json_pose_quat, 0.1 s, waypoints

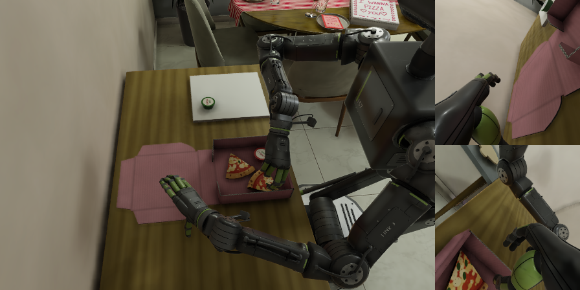R 374 115 900, 31 18 -93, -10 98 16, 52, tips 15 13 124, 24 80 125, 6 80 125, -10 40 66, -22 39 60. L 652 194 868, 57 -18 -80, -31 85 -41, 96, tips 15 36 106, 21 -130 107, 4 -130 109, -13 -131 105, -31 -124 85. Base. Camera 554 612 1683, -2 -62 -78, -100 2 1
{"right": {"position": [0.374, 0.115, 0.900], "rotation": [0.163, -0.037, 0.982, 0.087], "gripper": 0.052, "thumb": [0.015, 0.013, 0.124], "index": [0.024, 0.080, 0.125], "middle": [0.006, 0.080, 0.125], "ring": [-0.010, 0.040, 0.066], "little": [-0.022, 0.039, 0.060]}, "left": {"position": [0.652, 0.194, 0.868], "rotation": [0.273, -0.217, 0.923, -0.160], "gripper": 0.096, "thumb": [0.015, 0.036, 0.106], "index": [0.021, -0.130, 0.107], "middle": [0.004, -0.130, 0.109], "ring": [-0.013, -0.131, 0.105], "little": [-0.031, -0.124, 0.085]}, "base": [0.000, 0.000, 0.000]}

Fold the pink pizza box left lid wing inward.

{"right": {"position": [0.381, 0.122, 0.900], "rotation": [0.168, -0.032, 0.981, 0.094], "index": [0.023, 0.080, 0.125], "ring": [-0.010, 0.040, 0.065], "little": [-0.021, 0.039, 0.059]}, "left": {"position": [0.666, 0.207, 0.867], "rotation": [0.292, -0.233, 0.911, -0.173], "thumb": [0.015, 0.038, 0.105], "middle": [0.004, -0.131, 0.108], "ring": [-0.013, -0.130, 0.105], "little": [-0.031, -0.125, 0.083]}}
